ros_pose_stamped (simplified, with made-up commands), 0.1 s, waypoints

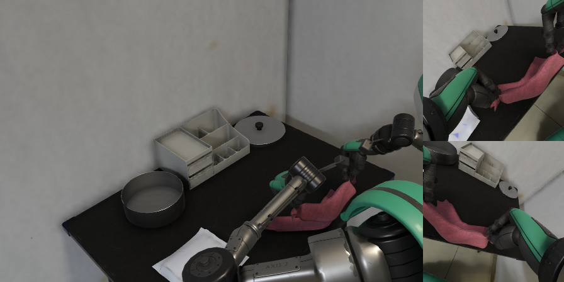R 430 -96 874, 0 14 -99, 100 2 1, 0, tips 15 39 124, 25 48 125, 7 49 125, -10 43 56, -22 42 51. L 434 89 868, -1 -13 -99, -98 18 -1, 0, tips 14 -41 123, 25 -47 125, 6 -47 126, -10 -43 56, -22 -42 51. Base. Camera -214 663 1679, 72 -38 -57, -51 -86 -7
right_pose: {position: {x: 0.4298, y: -0.0959, z: 0.8738}, orientation: {x: -0.698, y: -0.713, z: -0.052, w: 0.049}}
right_gripper: {position: 0.0000}
right_thumb: {thumb_x: 0.0151, thumb_y: 0.0392, thumb_z: 0.1240}
right_index: {index_x: 0.0246, index_y: 0.0475, index_z: 0.1249}
right_middle: {middle_x: 0.0066, middle_y: 0.0487, middle_z: 0.1249}
right_ring: {ring_x: -0.0098, ring_y: 0.0427, ring_z: 0.0557}
right_little: {little_x: -0.0218, little_y: 0.0416, little_z: 0.0510}
left_pose: {position: {x: 0.4339, y: 0.0885, z: 0.8682}, orientation: {x: 0.640, y: -0.766, z: 0.047, w: 0.045}}
left_gripper: {position: 0.0000}
left_thumb: {thumb_x: 0.0142, thumb_y: -0.0414, thumb_z: 0.1234}
left_index: {index_x: 0.0245, index_y: -0.0469, index_z: 0.1246}
left_middle: {middle_x: 0.0061, middle_y: -0.0473, middle_z: 0.1256}
left_ring: {ring_x: -0.0104, ring_y: -0.0429, ring_z: 0.0557}
left_little: {little_x: -0.0220, little_y: -0.0420, little_z: 0.0508}
base: {forward: 0.0000, left: 0.0000, turn_left: 0.000}

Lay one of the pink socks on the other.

right_pose: {position: {x: 0.4006, y: -0.0960, z: 0.8688}, orientation: {x: -0.716, y: -0.694, z: -0.053, w: 0.056}}
right_thumb: {thumb_x: 0.0199, thumb_y: 0.0754, thumb_z: 0.1045}
right_index: {index_x: 0.0166, index_y: 0.0293, index_z: 0.1151}
right_middle: {middle_x: 0.0038, middle_y: 0.0330, middle_z: 0.1147}
right_ring: {ring_x: -0.0101, ring_y: 0.0427, ring_z: 0.0556}
right_little: {little_x: -0.0214, little_y: 0.0415, little_z: 0.0513}
left_pose: {position: {x: 0.4065, y: 0.0816, z: 0.8632}, orientation: {x: 0.657, y: -0.751, z: 0.049, w: 0.055}}
left_gripper: {position: 0.0006}
left_thumb: {thumb_x: 0.0204, thumb_y: -0.0757, thumb_z: 0.1046}
left_index: {index_x: 0.0170, index_y: -0.0300, index_z: 0.1162}
left_middle: {middle_x: 0.0030, middle_y: -0.0292, middle_z: 0.1132}
left_ring: {ring_x: -0.0106, ring_y: -0.0426, ring_z: 0.0558}
left_little: {little_x: -0.0213, little_y: -0.0409, little_z: 0.0518}
base: {forward: -0.0001, left: 0.0001, turn_left: 0.000}
